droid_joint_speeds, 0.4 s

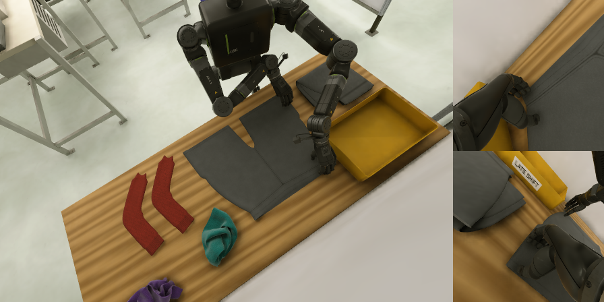R joints 56 -6 -94 114 17 -102 82, 254 162 817, 0 0 -100, 90 44 0, 56, tips 15 11 124, 21 82 125, 4 83 125, -12 83 122, -28 85 109. L joints 82 27 -94 68 51 -55 61, 659 163 819, 0 0 -100, -100 -8 0, 56, tips 15 -11 124, 21 -82 125, 4 -82 126, -12 -83 122, -28 -85 109. Torso joints 269. Base. Camera 905 -205 1786, -42 -1 -91, 27 95 -14

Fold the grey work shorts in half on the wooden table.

[-0.03, 0.00, 0.02, -0.03, -0.02, -0.02, -0.01, 0.47, 0.000, 0.007, 0.000, 0.000, -0.011, -0.001, 0.000, -0.009, 0.000, 0.000, -0.009, 0.000, 0.000, -0.012, 0.000, -0.01, -0.01, 0.00, -0.02, 0.00, 0.01, 0.00, 0.49, 0.000, -0.012, 0.000, 0.000, 0.010, 0.000, 0.000, 0.011, -0.001, 0.000, 0.010, 0.000, 0.000, 0.013, 0.000, -0.002, 0.000, 0.000, 0.000]
